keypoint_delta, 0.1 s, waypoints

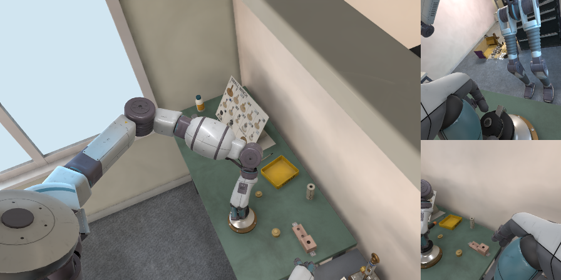R 51 1122 370, -30 88 37, 78 0 63, 119, tips 21 -14 152, 30 130 154, 6 130 155. L -72 1331 725, -1 100 1, 34 -1 94, 30, tips 24 -23 133, 25 -93 135, 9 -54 93. Camera 1438, -11 77 63, 99 15 0

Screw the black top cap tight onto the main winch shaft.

R499499500501501500501500500t500500500 L500499504483501494521499497t501500500i500500500m500500500
